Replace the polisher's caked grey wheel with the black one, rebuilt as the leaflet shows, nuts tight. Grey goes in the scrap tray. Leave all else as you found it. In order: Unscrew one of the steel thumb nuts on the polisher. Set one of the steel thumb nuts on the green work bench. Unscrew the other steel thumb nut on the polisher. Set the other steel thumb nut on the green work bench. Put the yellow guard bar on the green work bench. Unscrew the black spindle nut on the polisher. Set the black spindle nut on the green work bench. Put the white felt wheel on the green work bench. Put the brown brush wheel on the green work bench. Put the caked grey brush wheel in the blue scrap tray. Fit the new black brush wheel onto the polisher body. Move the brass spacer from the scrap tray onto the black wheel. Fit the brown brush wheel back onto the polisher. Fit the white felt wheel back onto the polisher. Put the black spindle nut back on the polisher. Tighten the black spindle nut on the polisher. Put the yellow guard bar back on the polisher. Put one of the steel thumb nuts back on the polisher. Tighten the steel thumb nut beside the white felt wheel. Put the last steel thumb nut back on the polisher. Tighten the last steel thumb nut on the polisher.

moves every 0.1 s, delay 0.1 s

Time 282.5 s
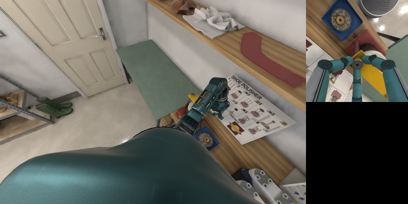C559 R597658324500600500427500568025t500480652i519511653m482510652e543624289

R501475495500496500500t500498499i501501499m498501499
R504474481500491500500t500494500i505503500m495503500
R508479466500486500500t500489500i509505499m490506500
R511486456500484500500t500484501i513507500m486508501
R513491453500484500500t500482500i515509500m484509500
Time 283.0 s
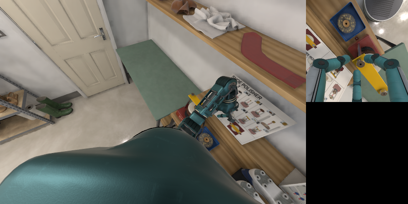C559 R600647312500600501416500554046t500469652i527515652m473515652e546627283

R513497453500485500500t500482500i516509500m484509500
R511500457499486500500t500487500i512507500m488507500
R508502467499488500500
R506502477500492500500
R503502488500496500500
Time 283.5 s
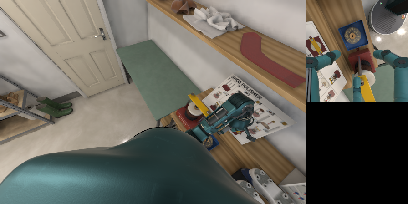C559 R605647293500600501406500534083t500450652i543525652m457525653e546632271

hold
hold
hold
hold
hold
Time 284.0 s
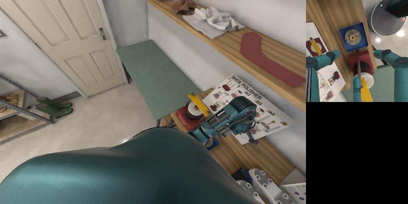C559 R605647291500600500406500533084t500450652i543525652m457525653e546633270

R500501500
hold
hold
hold
R499500500
hold
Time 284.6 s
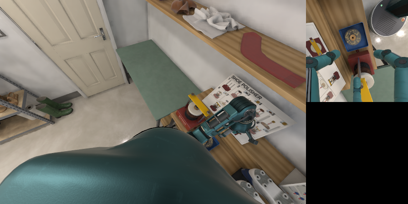C559 R605647292500600500406500533084t500450652i543525652m457525653e546633270

hold
hold
hold
hold
hold
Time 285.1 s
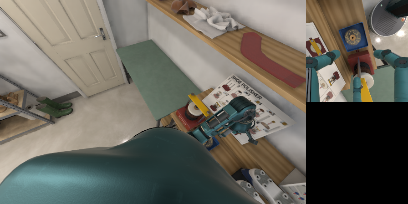C559 R605647292500600500406500533084t500450652i543525652m457525653e546633270

done
